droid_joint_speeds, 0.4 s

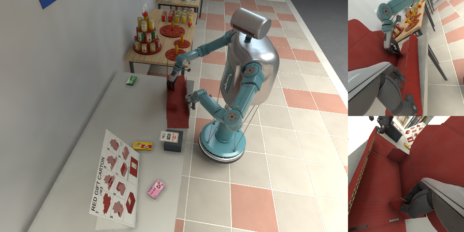R joints 50 27 -53 94 45 -65 -4, 529 -84 834, 6 -9 -99, 62 78 -3, 0, tips 14 40 123, 17 52 125, 6 45 63. L joints 55 59 -71 123 59 -50 6, 401 161 857, -1 1 -100, -55 84 1, 23, tips 16 -20 107, 17 -72 107, 6 -44 74. Torso joints 299. Base. Camera 555 1197 1912, -3 -66 -75, -100 0 4

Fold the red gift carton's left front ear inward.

[0.00, 0.00, 0.00, 0.00, 0.00, 0.00, 0.00, 1.00, 0.000, 0.000, 0.000, 0.000, 0.000, 0.000, 0.000, 0.000, 0.000, 0.03, 0.01, 0.02, 0.03, 0.03, -0.04, 0.01, 0.65, 0.000, 0.005, 0.000, 0.000, -0.014, -0.002, 0.000, 0.000, 0.000, 0.000, 0.000, 0.000, 0.000]
